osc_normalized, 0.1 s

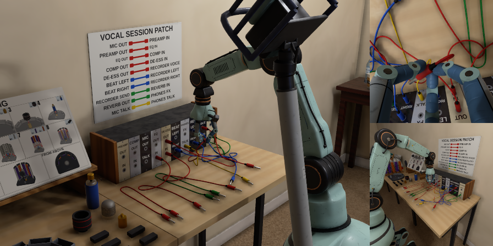R 456 -6 146, -1 0 -100, 72 70 -1, 6, tips 0 -17 146, 7 6 144, -5 5 142. Base. Camera -597 1187 782, 65 -68 -33, -72 -69 0

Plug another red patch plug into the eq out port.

[0.092, 0.097, -0.002, -0.001, -0.005, 0.286, 0.72, 0.000, 0.000, 0.000, 0.000, 0.000, 0.000, 0.000, 0.000, 0.000, 0.000, 0.000, 0.000]
